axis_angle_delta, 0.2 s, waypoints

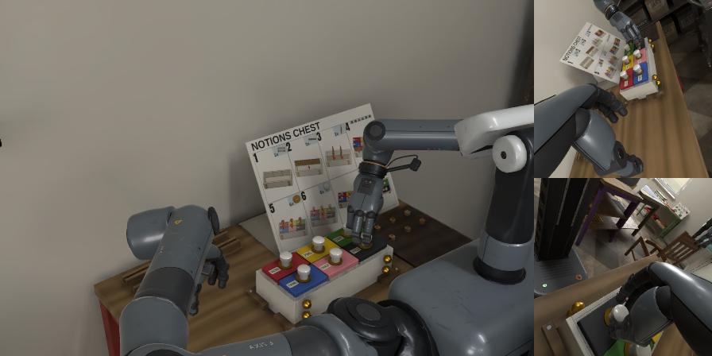R 512 -192 119, 0 0 -100, -52 85 0, 29, tips 17 24 124, 26 70 124, 6 70 125, -13 40 66. L 438 260 209, 1 0 -100, -52 85 0, 66, tips 17 -6 124, 27 -88 125, 6 -88 125, -13 -40 67. Base. Camera -333 623 936, 73 -47 -50, -54 -84 0

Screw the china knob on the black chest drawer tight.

right position: 0.0 0.0 -0.1; rotation: -0.37 -0.18 -0.91 0.7; gripper: 2.3; thumb: 0.0 0.6 -0.1; index: 0.0 -0.3 0.0; middle: 0.0 -0.5 -0.1; ring: 0.0 0.0 -0.1
left position: 0.0 0.0 0.0; gripper: 6.6; thumb: 0.0 0.0 0.0; index: 0.1 -0.1 0.0; ring: 0.0 0.0 0.0
base: 0.0 0.0 0.0
